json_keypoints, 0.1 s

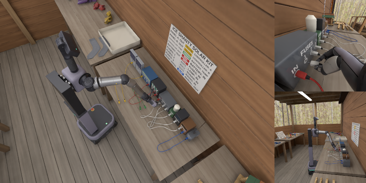R 491 -601 851, 66 -25 -71, -36 -93 0, 2, tips 9 29 103, 14 48 105, 6 38 52, -8 36 47. Base. Camera -215 -951 2340, 38 35 -86, 69 -72 1
{"arm": {"points": [411.7, -570.8, 936.2, 494.6, -590.8, 851.0, 486.8, -611.1, 851.0], "thumb": [8.9, 28.8, 103.4], "index": [13.9, 48.2, 105.3], "middle": [5.7, 37.9, 52.3], "ring": [-8.5, 35.8, 47.4]}, "base": [0.0, 0.0, 0.000]}

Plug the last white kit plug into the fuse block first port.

{"arm": {"points": [417.3, -559.2, 935.8, 497.9, -591.7, 852.5, 488.3, -609.2, 852.4], "thumb": [15.4, 54.4, 91.7], "index": [18.7, 21.5, 91.1], "middle": [5.7, 38.0, 52.2], "ring": [-8.4, 35.9, 47.3]}}
